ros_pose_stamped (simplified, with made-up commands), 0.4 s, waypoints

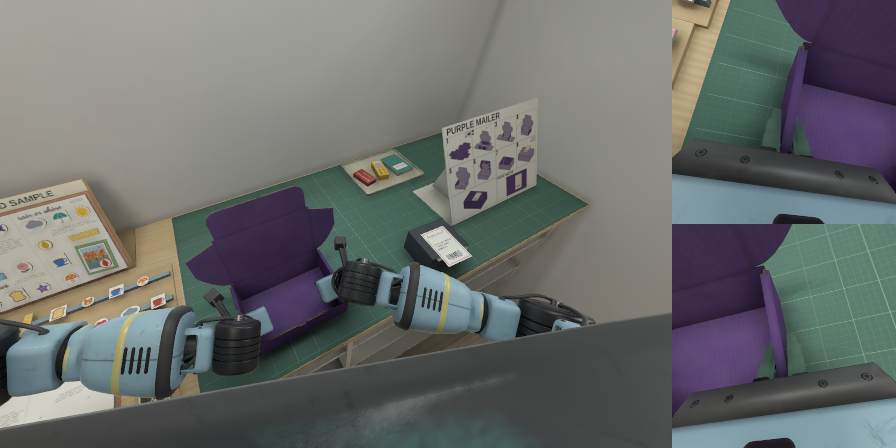R 453 -55 28, 55 19 -82, 33 -94 0, 10. L 378 157 28, 55 19 -81, 33 -94 1, 9. Base. Camera 101 -13 632, 67 -10 -74, -16 -99 0
right_pose: {position: {x: 0.4528, y: -0.0553, z: 0.0280}, orientation: {x: -0.940, y: -0.158, z: -0.299, w: 0.052}}
right_gripper: {position: 0.0095}
left_pose: {position: {x: 0.3783, y: 0.1571, z: 0.0284}, orientation: {x: -0.938, y: -0.162, z: -0.302, w: 0.049}}
left_gripper: {position: 0.0093}
base: {forward: 0.0000, left: 0.0000, turn_left: 0.000}

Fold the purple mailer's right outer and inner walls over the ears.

right_pose: {position: {x: 0.4531, y: -0.0550, z: 0.0099}, orientation: {x: -0.942, y: -0.156, z: -0.293, w: 0.054}}
right_gripper: {position: 0.0079}
left_pose: {position: {x: 0.3781, y: 0.1586, z: 0.0185}, orientation: {x: -0.938, y: -0.156, z: -0.308, w: 0.044}}
left_gripper: {position: 0.0080}
base: {forward: 0.0000, left: 0.0001, turn_left: 0.000}
